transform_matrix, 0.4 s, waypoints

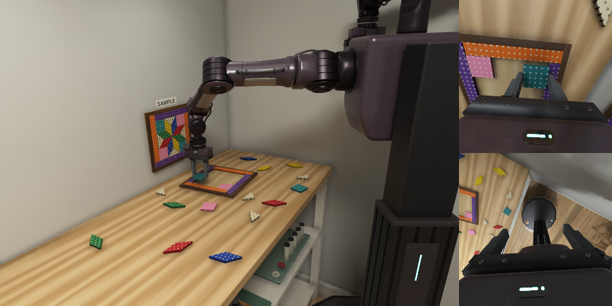R 306 27 471, 0 0 -100, 0 -100 0, 110. L 293 648 48, 0 0 -100, 40 92 0, 48. Base. Camera -808 433 528, 94 8 -33, 7 -100 -4
right matrix: 1.000 0.001 -0.002 0.306 0.001 -1.000 -0.001 0.027 -0.002 0.001 -1.000 0.471; gripper: 0.110
left matrix: -0.918 0.397 -0.003 0.293 0.397 0.918 0.000 0.648 0.003 -0.001 -1.000 0.048; gripper: 0.048
base: 0.000 0.000 0.000

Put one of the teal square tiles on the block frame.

right matrix: 1.000 0.001 -0.003 0.307 0.001 -1.000 -0.002 0.027 -0.003 0.001 -1.000 0.471
left matrix: -0.918 0.397 -0.004 0.290 0.397 0.918 0.000 0.649 0.003 -0.002 -1.000 0.039; gripper: 0.038
base: 0.000 0.000 0.001
